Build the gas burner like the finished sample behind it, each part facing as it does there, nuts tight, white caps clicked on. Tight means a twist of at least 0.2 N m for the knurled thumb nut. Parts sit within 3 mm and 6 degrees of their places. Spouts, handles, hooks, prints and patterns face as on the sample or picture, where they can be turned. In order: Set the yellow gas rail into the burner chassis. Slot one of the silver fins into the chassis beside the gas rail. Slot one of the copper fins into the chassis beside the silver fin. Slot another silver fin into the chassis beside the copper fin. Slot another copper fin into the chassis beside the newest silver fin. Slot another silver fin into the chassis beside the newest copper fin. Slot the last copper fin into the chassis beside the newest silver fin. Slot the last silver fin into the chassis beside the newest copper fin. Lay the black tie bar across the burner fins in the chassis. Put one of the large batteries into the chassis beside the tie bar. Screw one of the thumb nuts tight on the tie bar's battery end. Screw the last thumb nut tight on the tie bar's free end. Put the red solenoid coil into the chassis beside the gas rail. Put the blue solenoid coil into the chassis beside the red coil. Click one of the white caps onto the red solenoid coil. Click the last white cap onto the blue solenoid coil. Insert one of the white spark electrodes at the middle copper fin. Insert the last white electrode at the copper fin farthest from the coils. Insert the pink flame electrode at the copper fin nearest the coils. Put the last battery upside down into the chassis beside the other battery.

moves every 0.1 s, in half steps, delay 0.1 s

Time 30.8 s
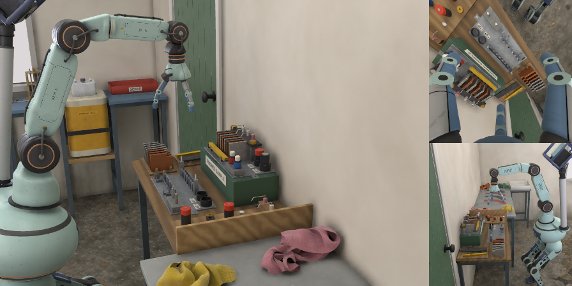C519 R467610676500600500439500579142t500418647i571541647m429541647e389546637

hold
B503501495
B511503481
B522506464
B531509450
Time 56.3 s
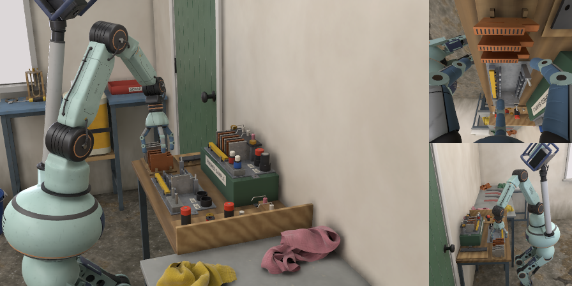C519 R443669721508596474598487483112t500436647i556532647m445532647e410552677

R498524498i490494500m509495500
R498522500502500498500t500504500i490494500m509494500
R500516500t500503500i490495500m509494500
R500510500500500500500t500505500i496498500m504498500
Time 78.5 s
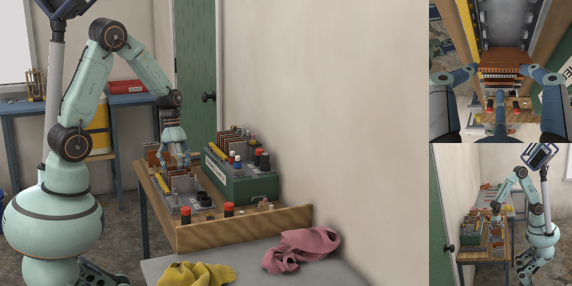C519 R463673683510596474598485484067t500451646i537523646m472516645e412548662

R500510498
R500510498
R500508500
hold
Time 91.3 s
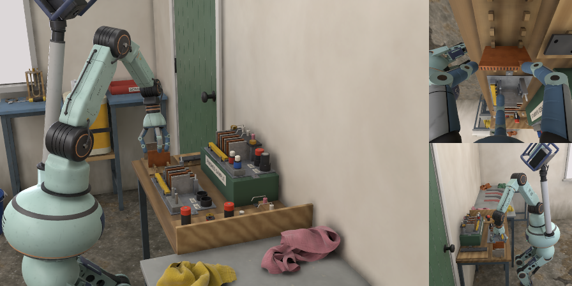C519 R438673733509596474597486482081t500448647i542524647m460523647e410558687

Rt500500499i497498499m503498499
Rt500502499i492494498m507496498
Rt500504499i490493498m508495498
Rt500506500i492494499
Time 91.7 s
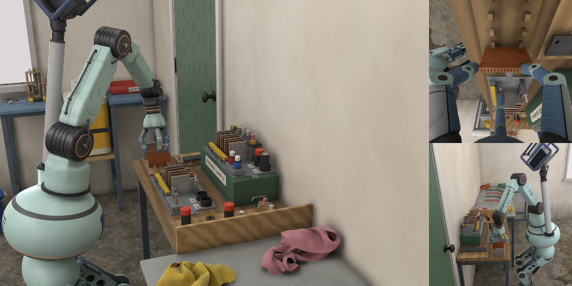C519 R438674733509596474597486482075t500450646i539523647m464521646e410558687

Rt500509500i491493499m506497500
Ri492492499m504498500
hold
R500496500
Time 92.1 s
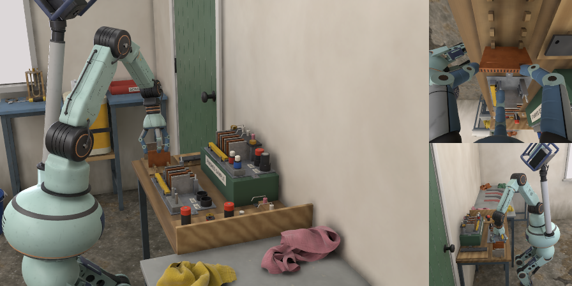C519 R438674733509596474597487482067t500451647i537524647m472516645e410558687

R500480500
R500460500
R502438498t500506499i493490498m499500500
R506424488i494490498
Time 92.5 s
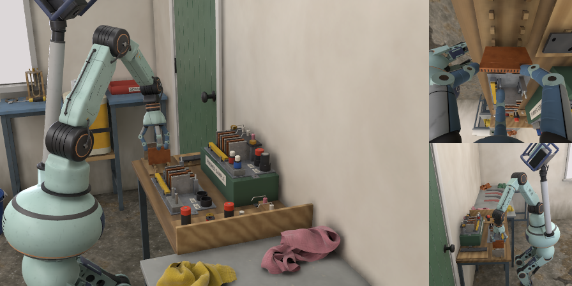C519 R438669733509596474597486482067t500451647i537524647m472516645e409556685

R519428465m499501500
R533442439t500507499
R548458413t500508499i493491498m501500500
R553476400i493490498
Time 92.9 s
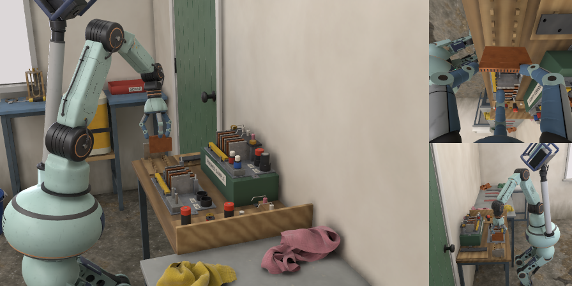C519 R442654726509596474597487482068t500451646i537523647m472516645e406550674

R554492395
R553508400498500498500
R544530416
R533546439
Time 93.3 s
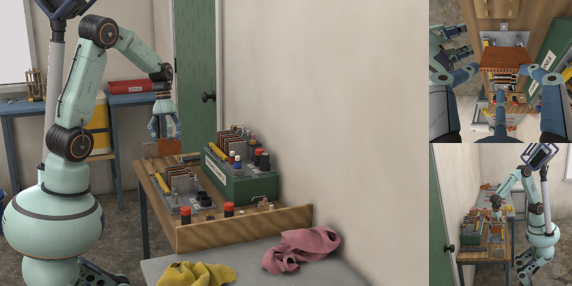C519 R454652704509596474597486482067t500451646i537523647m473516645e405545661

R519550467
R507546486
R501528496
R500514498
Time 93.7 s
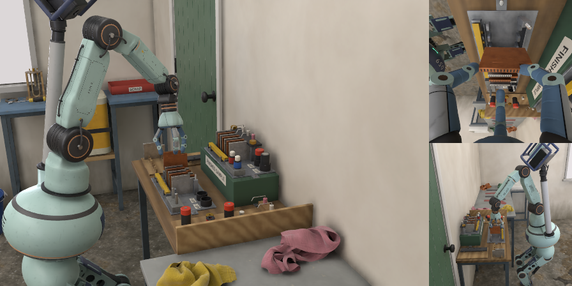C519 R459662695509596474597486482067t500451646i537523647m473516645e408547662

R500506500
hold
hold
hold
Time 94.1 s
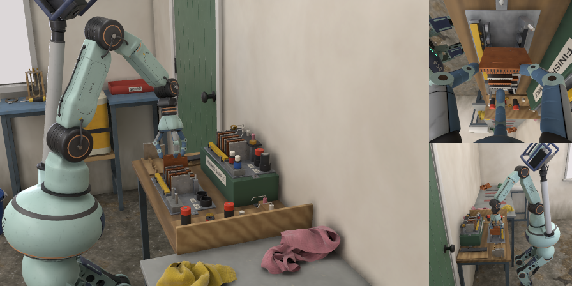C519 R459664694509596474597486482067t500451646i537523647m473516645e409547663

R498500502500498500500i494489498
R499504504500496500500
R499508504500494500500
R498510502
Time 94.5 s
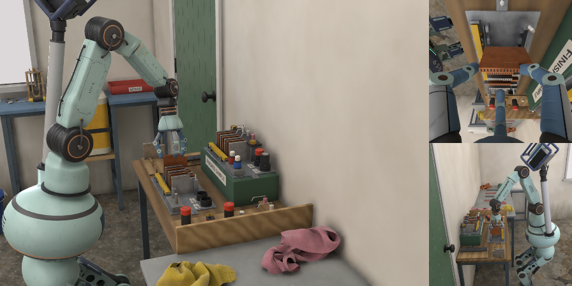C519 R459665695510596474598486484067t500451646i538522647m473516645e409547663

R498510500
R500512500
R500512500
R500510502
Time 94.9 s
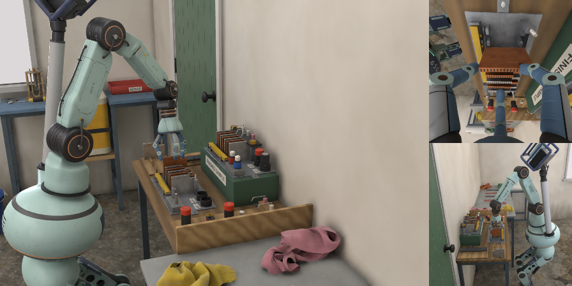C519 R459667695510596474598486485067t500451646i538522647m473516645e410548664

R500510502
R502510500
R502510500
R500510500
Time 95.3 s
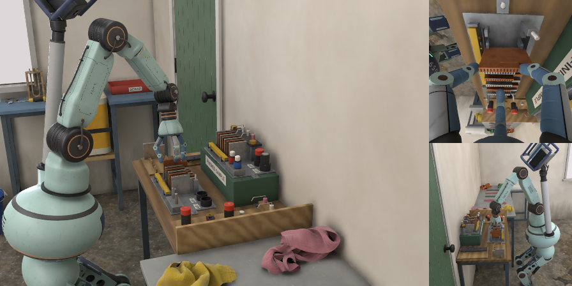C519 R459670695510596474598486485067t500451646i538522647m473516645e412549666

R500512500
R500512500
R500510500
R498510500
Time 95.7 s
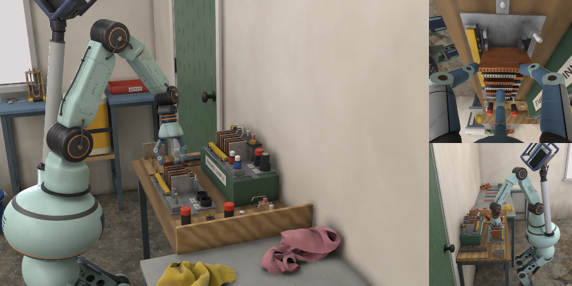C519 R459672695510596474598486485067t500451646i538522647m473516645e413550667

R498510500
R500508500
R500504500
hold
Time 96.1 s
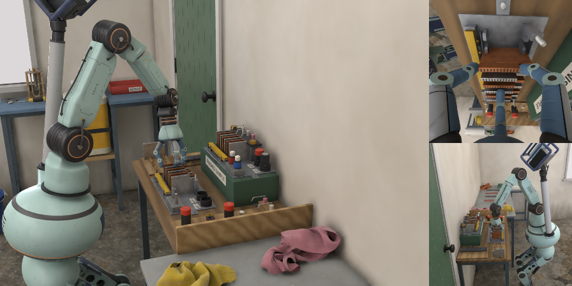C519 R459674695510596474598486485067t500451646i538522647m473516645e414550668

hold
Rt500504500i496494499
R500498500t500501500i500499500
R500496500t500498500i502501500m498501500
R500492500t500496500i503501500m496502500
R498476502t500491500i508504500m487507501
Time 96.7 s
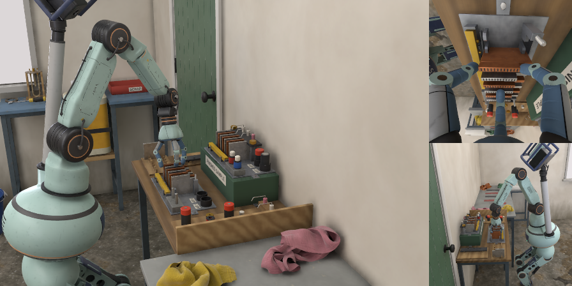C519 R459674695510596474598486485070t500449646i539524647m472516645e414550668

R496460509t500482500i518509500m475515502
R485454532t500488500i515508500m477513501
R471458562t500496500i509505499m485509500
R460468593
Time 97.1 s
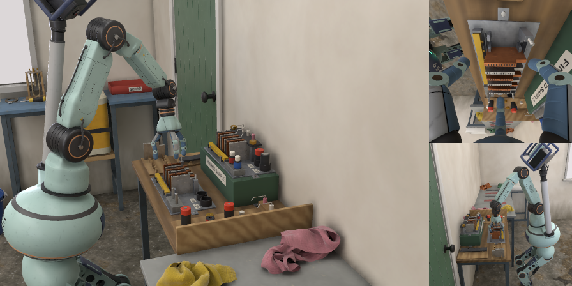C519 R456665700510596474598486485110t500433647i555532647m448530647e410548665

R450476614
R445486619500502502500m499501500
R444494622
R444498622m499500500
